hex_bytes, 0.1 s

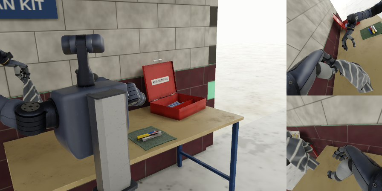R -510 376 1406, -54 68 -49, -67 0 74, 50, tips 15 15 124, 21 79 126, 4 80 125, -13 80 121, -27 82 109. L -683 222 1287, 6 99 14, -49 15 -86, 0, tips 17 -44 122, 21 -59 125, 4 -57 124, -12 -54 122, -28 -55 109. Base. Camera 697, -1 25 97, 100 4 0

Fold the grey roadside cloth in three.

8167FD7EB8018368007A48008008008008008008008008008008008008008008008068077FF7E38258A1FFF800800800800800800800800800800800800800800800800800800
